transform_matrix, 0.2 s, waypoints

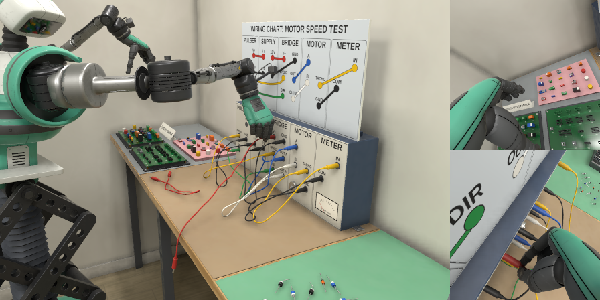R 581 -435 177, 33 25 -91, -26 -90 -34, 0, tips 13 41 123, 16 56 126, 7 45 63, -10 42 57, -22 41 52. L 510 113 354, 0 0 -100, -100 0 0, 96, tips 15 12 123, 21 -106 124, 4 -106 125, -13 -107 122, -28 -104 102. Base. Camera -321 -1163 510, 67 67 -31, 70 -71 -1
right matrix: 0.909 -0.260 0.325 0.581 -0.349 -0.902 0.254 -0.435 0.227 -0.344 -0.911 0.177; gripper: 0.000; thumb: 0.013 0.041 0.123; index: 0.016 0.056 0.126; middle: 0.007 0.045 0.063; ring: -0.010 0.042 0.057; little: -0.022 0.041 0.052
left matrix: 0.000 -1.000 0.004 0.510 -1.000 0.000 -0.004 0.113 0.004 -0.004 -1.000 0.354; gripper: 0.096; thumb: 0.015 0.012 0.123; index: 0.021 -0.106 0.124; middle: 0.004 -0.106 0.125; ring: -0.013 -0.107 0.122; little: -0.028 -0.104 0.102
base: 0.000 0.000 0.000

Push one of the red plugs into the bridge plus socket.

right matrix: 0.909 -0.252 0.331 0.578 -0.344 -0.904 0.256 -0.434 0.234 -0.346 -0.908 0.179; gripper: 0.003; thumb: 0.015 0.031 0.124; index: 0.016 0.062 0.125; middle: 0.006 0.044 0.072; ring: -0.010 0.041 0.063; little: -0.022 0.039 0.057
left matrix: 0.000 -1.000 0.002 0.512 -1.000 0.000 -0.004 0.113 0.004 -0.002 -1.000 0.353
